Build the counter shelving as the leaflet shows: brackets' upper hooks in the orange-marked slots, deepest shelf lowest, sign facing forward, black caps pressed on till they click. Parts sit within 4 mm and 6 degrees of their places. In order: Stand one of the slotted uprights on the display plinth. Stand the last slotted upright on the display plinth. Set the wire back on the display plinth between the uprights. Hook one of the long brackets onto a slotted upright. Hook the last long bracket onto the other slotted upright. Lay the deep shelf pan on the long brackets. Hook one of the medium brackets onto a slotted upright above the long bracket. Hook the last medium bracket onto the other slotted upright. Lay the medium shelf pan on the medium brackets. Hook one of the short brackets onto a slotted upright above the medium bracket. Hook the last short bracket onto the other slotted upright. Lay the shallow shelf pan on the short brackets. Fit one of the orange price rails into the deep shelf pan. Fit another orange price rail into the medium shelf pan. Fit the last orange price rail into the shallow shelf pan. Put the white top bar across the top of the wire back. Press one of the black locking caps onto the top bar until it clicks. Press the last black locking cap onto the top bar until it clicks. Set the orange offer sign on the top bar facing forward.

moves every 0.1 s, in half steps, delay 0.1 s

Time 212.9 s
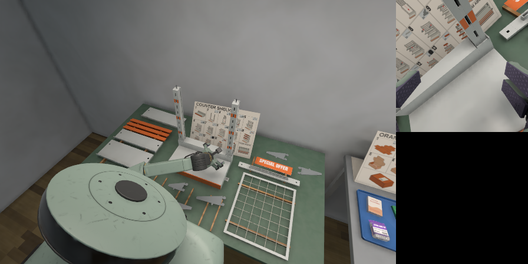C545 R524724427533569564545549425115e415694379

R611544446475530539500
R610542448474532534500
R614542449472534532500
R613540453473534530500
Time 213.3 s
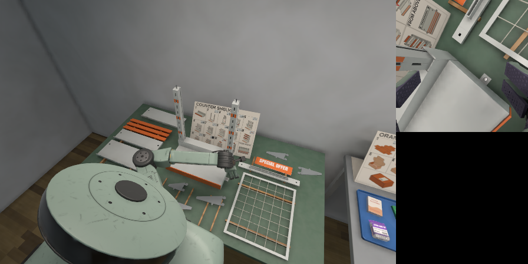C545 R547733416524587543513541410115e443685395

R616538456473534528500
R618538456472536527500
R613536459472536525500
R611536461473534523500
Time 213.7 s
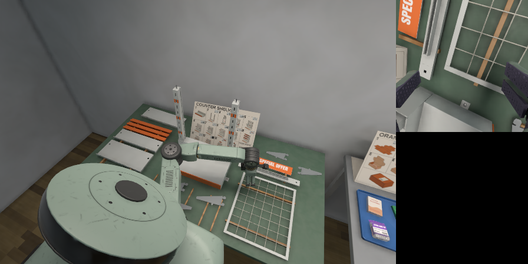C545 R572741407513597520482522404115e474685401

R597532467476530520500
R578524474481524515500
R559518481487520511500
R546514486490514507500
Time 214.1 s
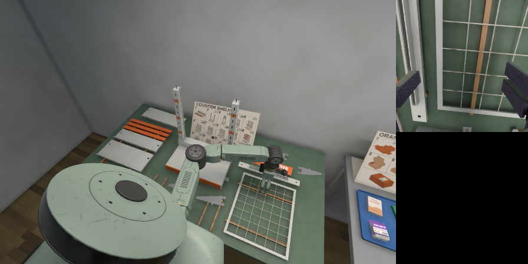C545 R589747400501600503462503407115e498688397

R525508492495508503500
hold
hold
hold
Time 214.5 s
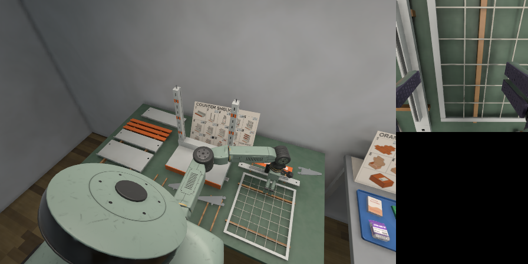C545 R592748399500600500459500409115e502688396

hold
hold
R499500502
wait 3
R500520500
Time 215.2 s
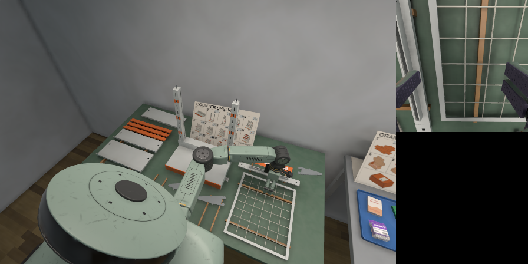C545 R592748400500600501459501409115e502688396

R500540500498500501500
R500550500e502534499
R500546500
R501536498
